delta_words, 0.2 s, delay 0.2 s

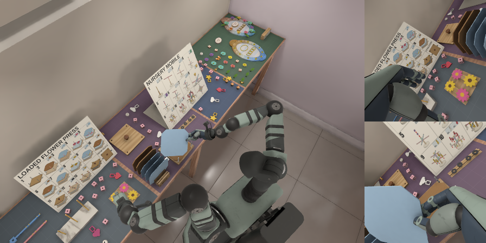R 78 1197 643, -87 28 -41, -16 64 75, 0, tips 13 34 104, 19 43 105, 7 43 105, -9 35 47. L -206 1133 277, 0 100 0, 62 0 -78, 81, tips 13 10 103, 18 -89 104, 3 -90 105, -11 -90 102. Base. Camera 1407, 4 84 54, 100 -4 0

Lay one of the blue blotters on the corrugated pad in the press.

R right 4 down 38 away 6 tipnear 20 cw 15 tipright 3 open 1t502517492i499494497m497489494r500501500 L right 0 B500500500
